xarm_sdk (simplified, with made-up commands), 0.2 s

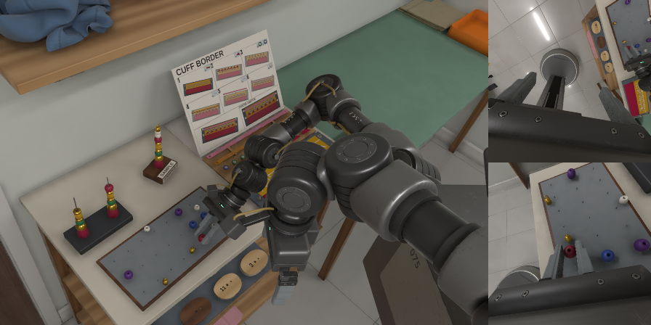R 469 -368 49, 57 41 -71, 58 -81 0, 21. L 383 -56 446, 0 0 -100, 0 -100 0, 110. Base. Camera 536 291 1060, -15 -67 -73, -99 9 12
right.set_servo_cartesian([469.3, -367.7, 48.8, -179.9, -44.9, 35.7])
right.set_gripper_position(163)
left.set_servo_cartesian([382.7, -56.5, 446.0, -179.9, 0.0, 0.0])
left.set_gripper_position(850)
base.move(0.0, 0.0, 0.0)

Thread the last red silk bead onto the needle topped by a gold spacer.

right.set_servo_cartesian([491.1, -368.5, 85.2, -179.8, -45.1, 32.0])
right.set_gripper_position(118)
left.set_servo_cartesian([382.7, -56.2, 446.0, -180.0, 0.0, 0.0])
base.move(0.2, -0.1, 0.0)
